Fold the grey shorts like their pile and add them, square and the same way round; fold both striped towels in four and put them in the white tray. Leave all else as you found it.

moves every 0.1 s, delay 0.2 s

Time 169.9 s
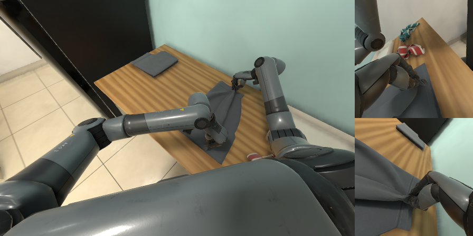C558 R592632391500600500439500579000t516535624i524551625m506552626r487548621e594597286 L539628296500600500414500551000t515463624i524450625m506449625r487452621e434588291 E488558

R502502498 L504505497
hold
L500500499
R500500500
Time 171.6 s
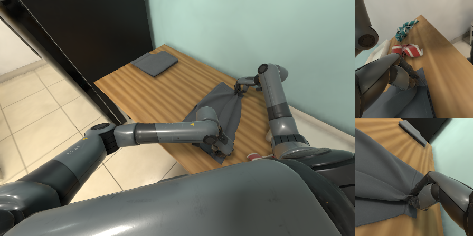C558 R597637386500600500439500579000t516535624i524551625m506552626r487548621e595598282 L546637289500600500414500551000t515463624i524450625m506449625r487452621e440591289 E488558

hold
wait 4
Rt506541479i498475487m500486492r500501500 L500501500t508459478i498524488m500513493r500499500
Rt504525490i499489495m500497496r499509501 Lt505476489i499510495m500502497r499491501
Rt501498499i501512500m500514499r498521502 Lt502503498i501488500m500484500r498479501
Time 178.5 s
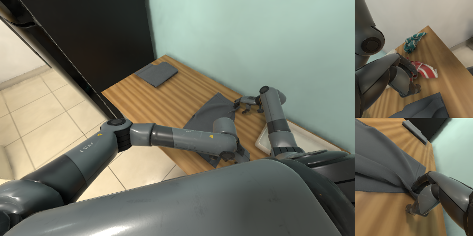C558 R608663373500600500439500579043t517517623i526576625m506577624r485576621e594604274 L560639279500600500414500551030t517477623i526431624m506430624r485430621e452588291 E488558

hold
R500499498499500500500 L499499501e499496503
R500498497498500499500 L498499503501499500500e497493505
R499497495497501497500 L496499505501497500500e495492506
R498496492495501496500 L494499508500496500500e492492506
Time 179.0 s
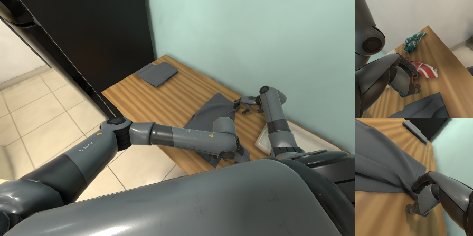C558 R608663372501600499439501579043t517517623i526576625m506577624r485576621e594603273 L560638280500600500413500550030t517477623i526431624m506430624r485430621e451586293 E488558

R497495490494500496500 L492499510500496500500
R497495487492500495500 L490499512500495500500
R495496484491500494500 L489499515500494500500
R494496482492500493500 L487499517500493500500
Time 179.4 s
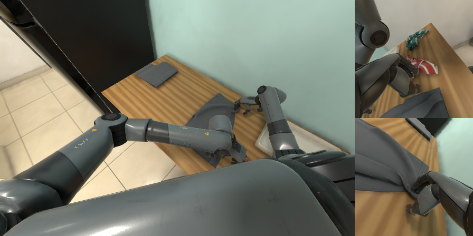C558 R608661367507599489440513579043t517517623i526576625m506577624r485576621e595603271 L556638284500600501410500544030t517477623i526431624m506430624r485430621e447584294 E488558

R492497479492501494500 L486498518500492500500
R490496477493502495500 L485498519500492500500
R489497476493502496500 L485498520500492500500
R487499475494502496500 L485498520500491500500
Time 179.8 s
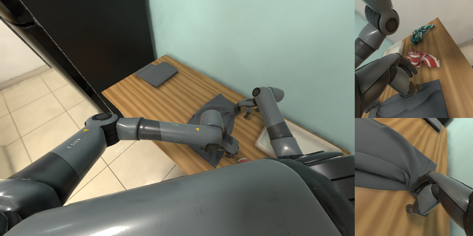C558 R605660359515597479443526578043t517517623i526576625m506576624r485576621e597604266 L551637291500600500406500535030t517477623i526431624m506430624r485430621e442584294 E488558

R486499475496503497500 L485499520500491500500
R485499475497504499500 L485499521500491500500
R484499475498504499500 L485498520500491500500e486504495
R484499476498504499500 L485498520500492500500e487505494
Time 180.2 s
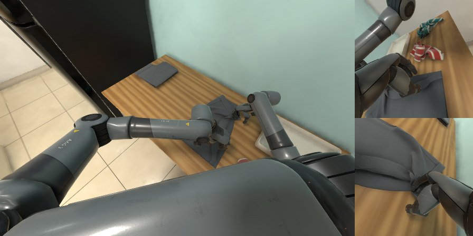C558 R599659347519594471448535578043t517517623i526576625m506576624r485576621e596606255 L544637301500600500402500520030t517477623i526431624m506430624r485430621e433584293 E488558

R483499475498504500500 L484498521500492500500
R483500475499504500500 L484499521500491500500
R484500475499505500500 L485499521500491500500
R484499475499507500500 L485499520500491500500
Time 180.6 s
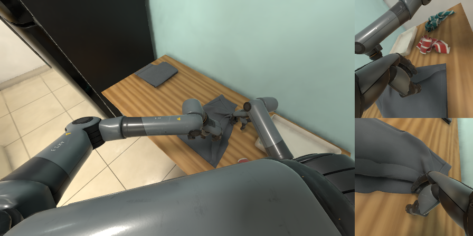C558 R592659337518593468453537580043t517517623i526576625m506576624r485576621e595607247 L538636309500600500400500509030t517477623i526431624m506430624r485430621e428585292 E488558

R484499475500507500500 L484498520501491500500
R485500476500506500500 L486498519501492500500
R491500485499504500500 L491499511500495500500
L497500504
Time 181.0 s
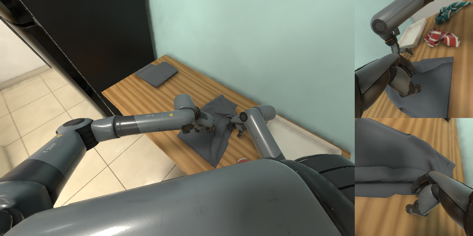C558 R585659326515593466461537584043t517517623i526576625m506576624r485576621e591608235 L531635319500600501400501495030t517477623i526431624m506430624r485430621e423585290 E488558

hold
hold
R501497500501500500500
R502492499502500501500
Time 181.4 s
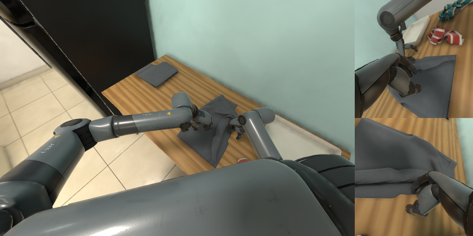C558 R583659323515593465463538585043t517517623i526576625m506576624r485576621e590608232 L530635320500600500400501492030t517477623i526431624m506430624r485430621e421585289 E488558

R504487499503500501500
R506483499504500502500
R508481500505500503500
R509481502506500503500
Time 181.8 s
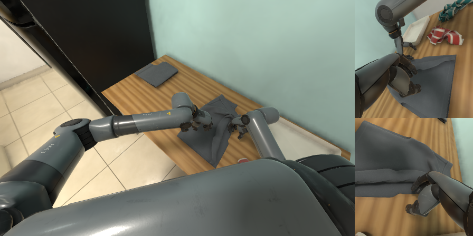C558 R585653323513594469462533587043t517517623i526576625m506576624r485576621e590607229 L530635321501600500400501492030t517477623i526431624m506430624r485430621e422585290 E488558

R509486505506500502500
R508491507505500502500
R509494509504499502500
R510495510504499502500e500502506
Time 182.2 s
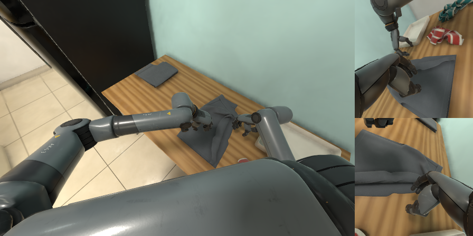C558 R588648325510597477461525589043t517517623i526576625m506576624r485576621e591606228 L530635321501600500400501492030t517477623i526431624m506430624r485430621e422585290 E488558

R511496512504499502500
R512496513504499502500
R513496515504499502500
R514497516504499502500
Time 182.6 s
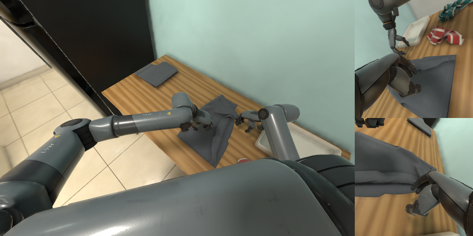C558 R594645331506598484459517590043t517517623i526576625m506576624r485576621e592607231 L530635320501600500400501492030t517477623i526431624m506430624r485430621e422585290 E488558

R515497518504499501500
R516498519504499501500
R517498522504499502500
R517498523504499502500
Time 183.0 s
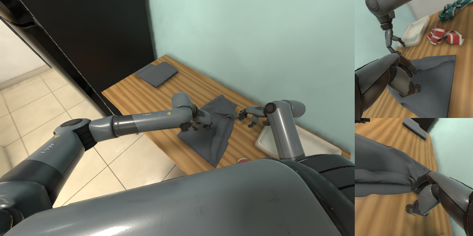C558 R599644338505599489457512590043t517517623i526576625m506576624r485576621e593606235 L530635321500600500400501492030t517477623i526431624m506430624r485430621e422585290 E488558

R517499524504499502500
R517499524504499501500
R516499523504499501500
R513499520503499501500
